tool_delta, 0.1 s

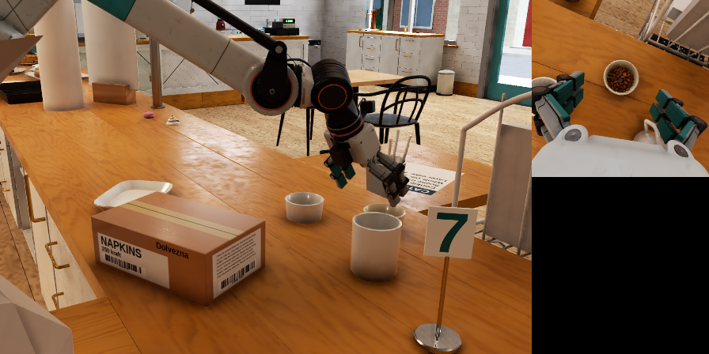R 210 344 986, 41 85 34, 64 0 -77, 120. Camera 1362, 0 31 95, 100 -1 0

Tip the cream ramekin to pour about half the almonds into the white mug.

R500500512
